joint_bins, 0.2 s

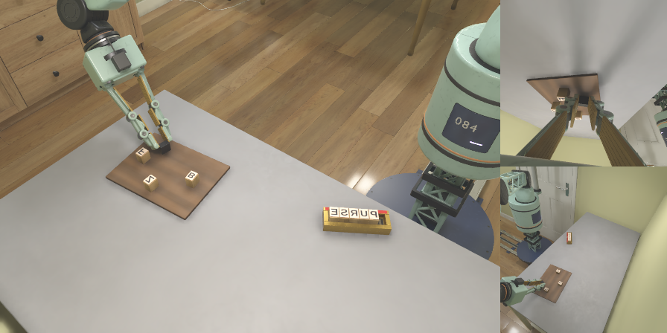R joints 53 70 55 31 89 -142, 701 -593 46, 13 69 -71, -98 18 0, 25. Torso joints 157. Base. Camera 1120 47 730, -52 -43 -74, -62 78 -2

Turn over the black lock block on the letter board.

128 129 127 128 128 127 58 128 128 128 128
